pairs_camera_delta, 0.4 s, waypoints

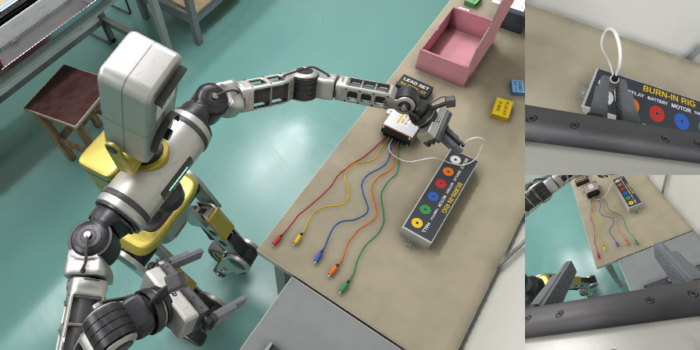R -80 181 782, 65 -18 74, 67 59 -44, 110. L 555 -80 1259, 77 60 19, -48 76 -43, 11. Base. Camera 1163, -7 -54 -84

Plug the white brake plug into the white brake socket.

L: position x=+1 y=+5 z=+9 rotation rx=+0.0 ry=+0.1 rz=+0.0 grip=-11 | base forward=+0 left=+0 turn_left=+0.0
